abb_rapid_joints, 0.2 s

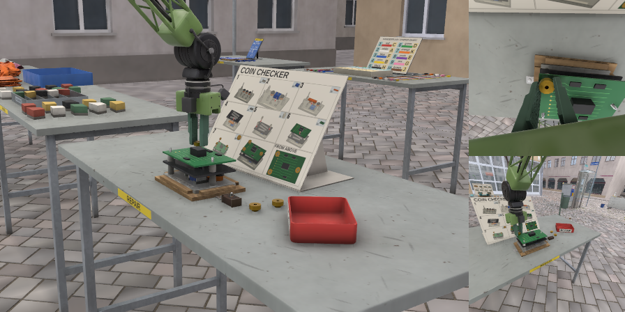R joints -10 42 92 0 46 169, 908 154 932, 0 0 -100, 36 -93 0, 24. Torso joints 603. Base. Camera 264 -1069 1245, 51 83 -24, 85 -52 0
MoveAbsJ [-10.3,42.4,91.7,0.0,45.9,169.1], vmax, fine, tool0;
g_MoveTo 23.5;
Set_torso [602.8];
Set_base [0.0,0.0,0.0];

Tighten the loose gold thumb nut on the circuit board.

MoveAbsJ [-10.3,42.4,91.7,0.0,45.9,169.8], vmax, fine, tool0;
g_MoveTo 12.7;
